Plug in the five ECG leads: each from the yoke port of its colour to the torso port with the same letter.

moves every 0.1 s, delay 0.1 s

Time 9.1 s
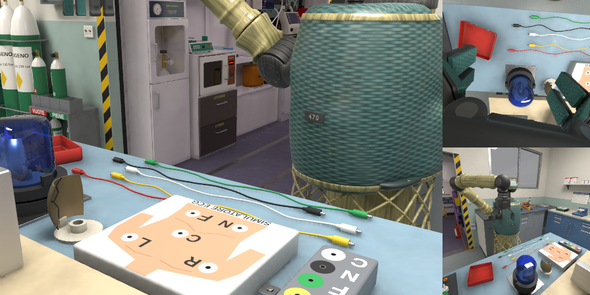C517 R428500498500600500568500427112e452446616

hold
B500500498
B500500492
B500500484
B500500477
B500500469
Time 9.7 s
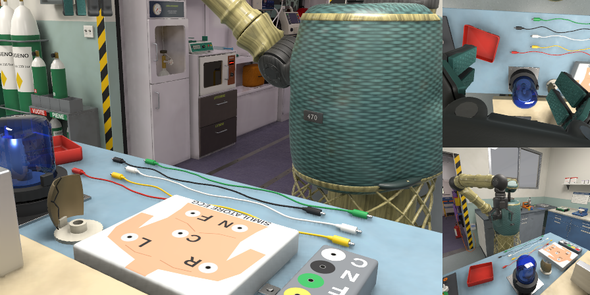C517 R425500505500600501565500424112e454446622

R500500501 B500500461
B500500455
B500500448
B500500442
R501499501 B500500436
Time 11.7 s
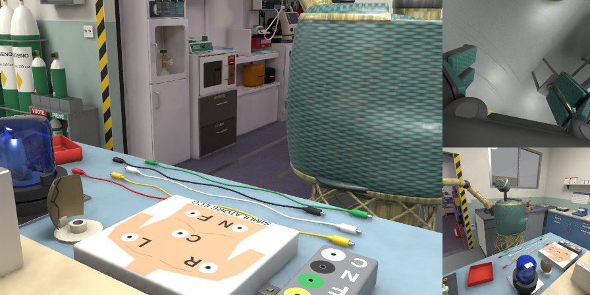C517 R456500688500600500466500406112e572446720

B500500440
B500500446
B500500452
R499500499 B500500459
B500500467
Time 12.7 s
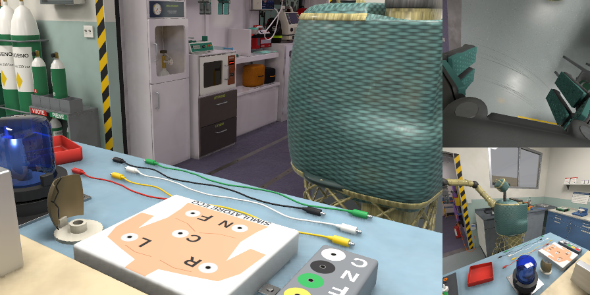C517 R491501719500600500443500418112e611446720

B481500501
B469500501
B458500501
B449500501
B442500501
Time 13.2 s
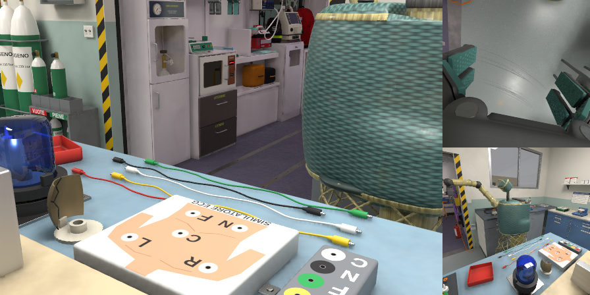C517 R505501708501600500444500417112e625446710

B437500501
B434500501
B433500501
B434500501
B438500500
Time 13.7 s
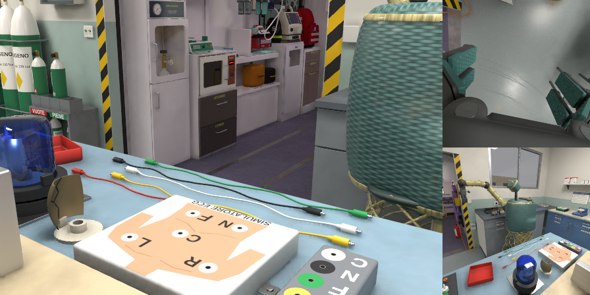C517 R536500686500600500444500417112e654446690

B444500500
B451500500
B461500501
B472500500
B483500500
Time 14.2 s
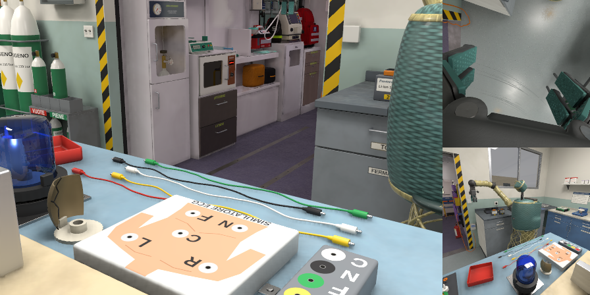C517 R553500674500600500444500417112e673446677

hold
hold
hold
hold
hold
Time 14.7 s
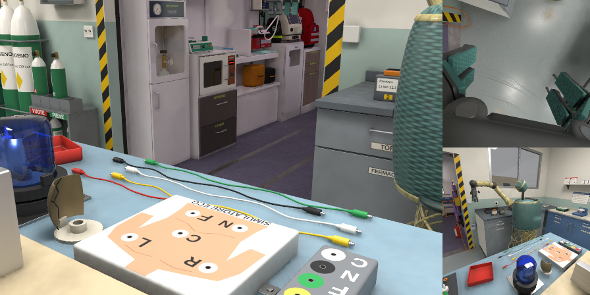C517 R554500674500600500444500417112e674446676

hold
hold
B500500501
B500500505
B500500511
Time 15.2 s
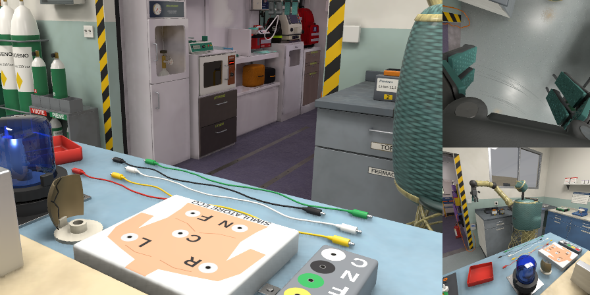C517 R553500673500600500444500417112e674446676

B500500519
B500500526
R499500498 B500500533
B500500539
B500500545
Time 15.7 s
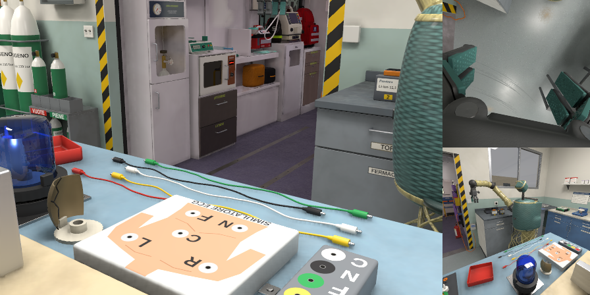C517 R536500659500600500455500411112e658446677

R499499499 B500500551
R499499499 B500500556
B500500561
R499500499 B500500566
B500500571
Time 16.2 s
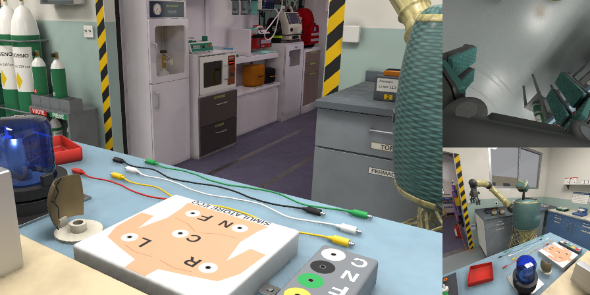C517 R512500632500600500473500404112e625446672

B500500575
R500500498 B500500578
B500500580
B500500582
R500499499 B500500584
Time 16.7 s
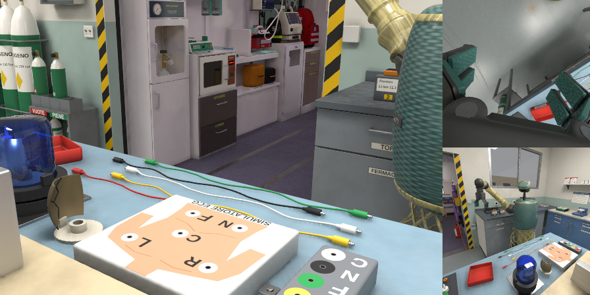C517 R487500584500600500502500400112e584446656

B500500586
B500500586
B500500586
B500500585
B500500584
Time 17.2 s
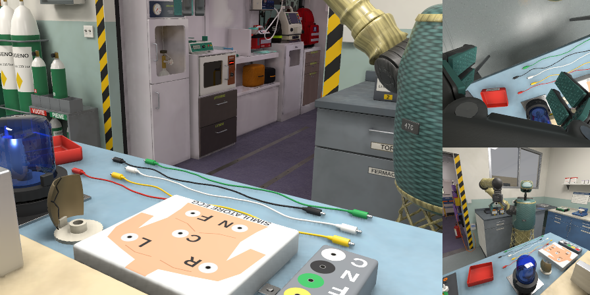C517 R478500526500600500534500406112e547446624

B500500582
B500500579
B500500576
B500500573
B500500570
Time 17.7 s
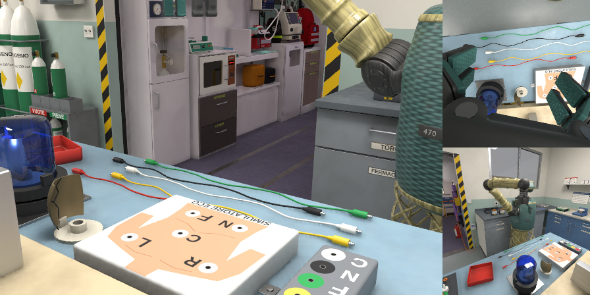C517 R487500469500600501562500421112e523446587

B500500565
R501500501 B500500560
B500500554
R500499501 B500500548
B500500543
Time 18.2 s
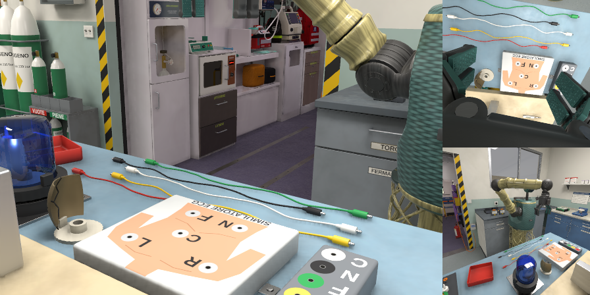C517 R500500437500600501575500434112e513446556

B500500537
B500500530
R500500501 B500500523
B500500516
R499500502 B500500510
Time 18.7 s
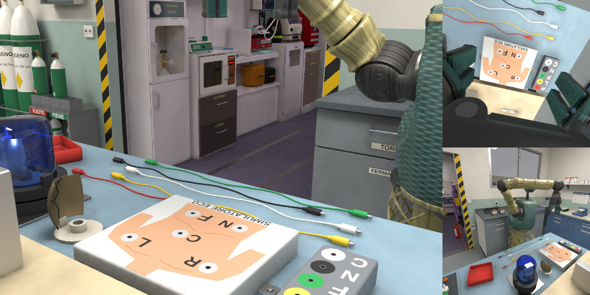C517 R511500420500600501582500443112e510446541

hold
hold
hold
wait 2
R501501500
R502503499501500500500
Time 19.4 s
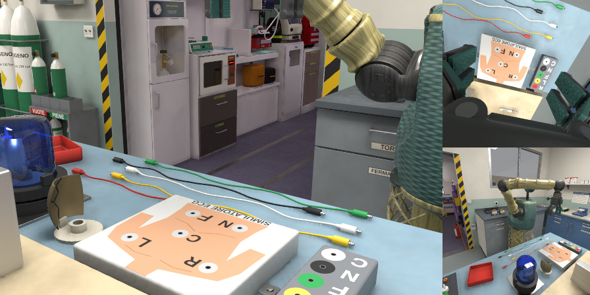C517 R511500420500600500582500443112e510446540

R504507498502500499500e504496495
R506512497502500498500e507493493
R508516498503500497500e509491491
R509519498504500497500e511489488
R510523498505501497500e513488486
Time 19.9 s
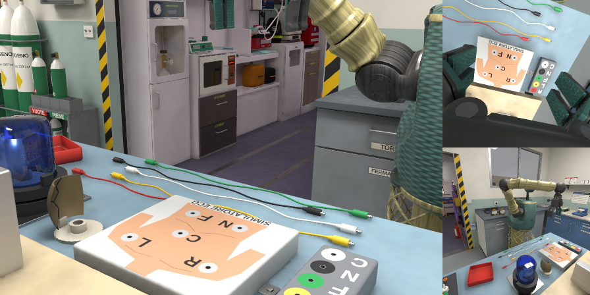C517 R514508419504600505582500443112e514442536

R510527499505502496500e516487484
R510528501506502496500e518485483
R508529502506503496500e521484481
R507530503505505496500e523483480
R505531506505506496500e526483480
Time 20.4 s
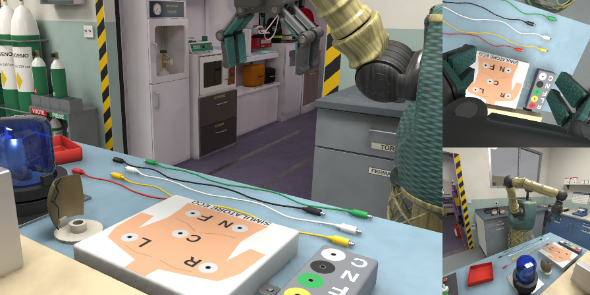C517 R518523420512598515579500438112e524434526

R503529509505507496500e528483479
R499528510504509497500e530483478
R496525511503510498500e531483478
R493522513502511499500e533484478
R489519514501512501500e534485479
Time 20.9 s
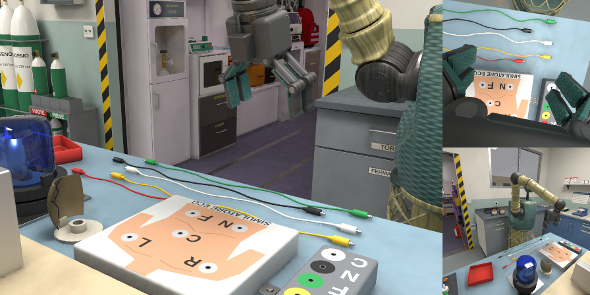C517 R517538425520596519567500426112e540426515

R485515515501513502500e535486479
R483511516500513503500e536487480
R481507516499513505500e536489481
R479503517498513506500e536490482
R478500517498513506500e534492483
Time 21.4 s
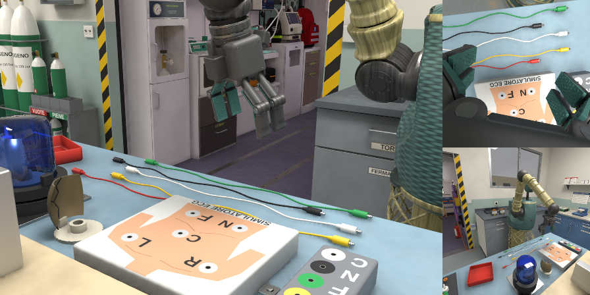C517 R509544433519597514549503413112e558419505

R478496517497512507500e533493484
R479493516497511507500e532494486
R480491516497510508500e529495487
R481491514497510508500e526497488
R483490513498508507500e522498490
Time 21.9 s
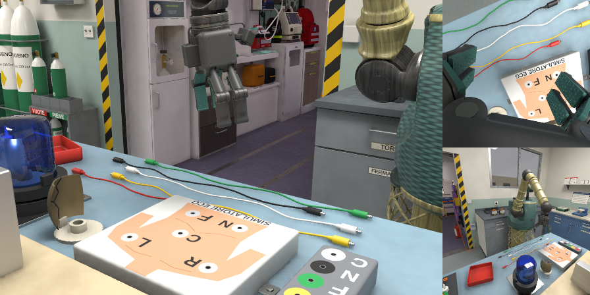C517 R497541442509599505529502404112e573416498

R485490511498507506500e519499491
R488491509498505505500e516499493
R492493507499504504500e512499495
R495496504499502503500e508500496
R498498502
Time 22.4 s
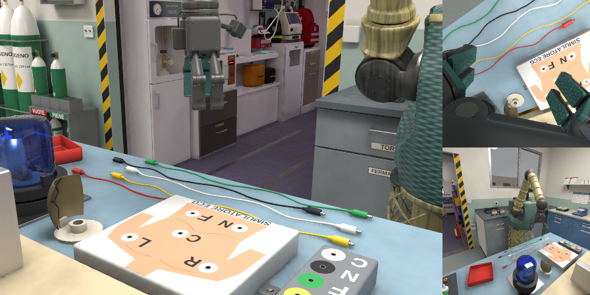C517 R490536447501600500518500402112e581416495

hold
hold
hold
R500500500500501500500
R500497500500501500460
R498487503500503500460
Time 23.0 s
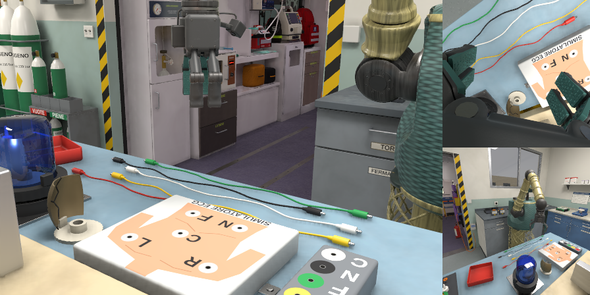C517 R490536447500600500518500402112e581416495

R494476508500506500460
R485473521501511500460
R475478533501515500469
R468489540500515500500
R467498544500514500500
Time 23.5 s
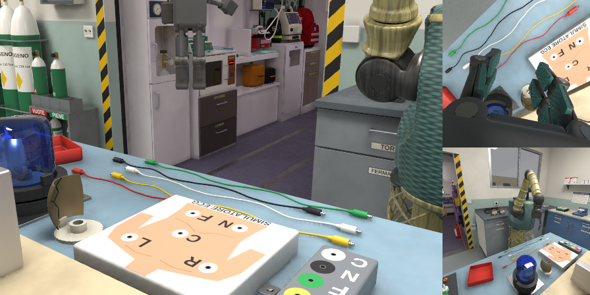C517 R482525457500600500500500400045e581414499

R467506544500513500500
R468510543500512500500
R468516543501511500500
R468519542501511500500
R470523540501511501500
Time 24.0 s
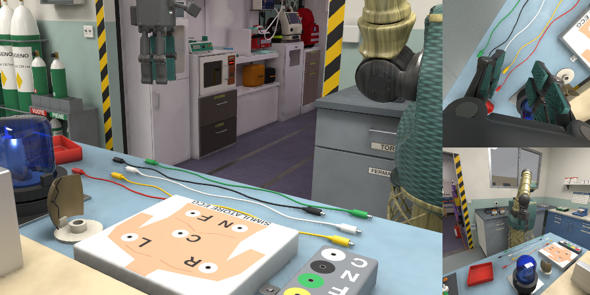C517 R464530481501600500477500403045e566417504

R471527539500510501500
R473530537500510501500
R474534535501511500500
R477539531501511500500
R479542527501511501500
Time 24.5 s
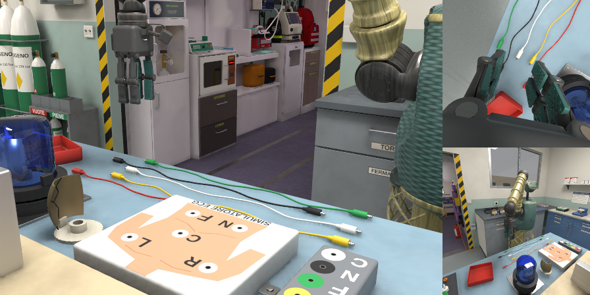C517 R449546501501600500458500409045e547424507

R484544522500511501500
R488544517500510501500
R494539510500507501500
R498529504500504501500
R500515500
